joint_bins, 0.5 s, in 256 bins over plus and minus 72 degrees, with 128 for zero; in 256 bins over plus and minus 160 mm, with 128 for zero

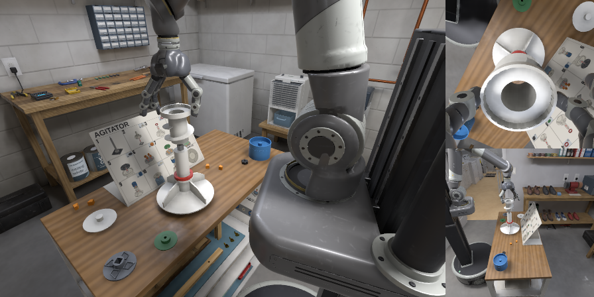R joints 9 8 -14 111 -17 70 -55, 487 -168 364, 1 0 -100, 98 19 1, 91, tips 0 -60 176, 30 95 176, 0 55 178, -30 98 175. Torso joints 796. Base. Camera 104 422 605, 31 -81 -49, -94 -35 -1

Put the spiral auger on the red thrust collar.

128 131 128 131 131 120 129 128 128 128 128 128 128 128 128 128 128 128 128 128 128 128 128 128
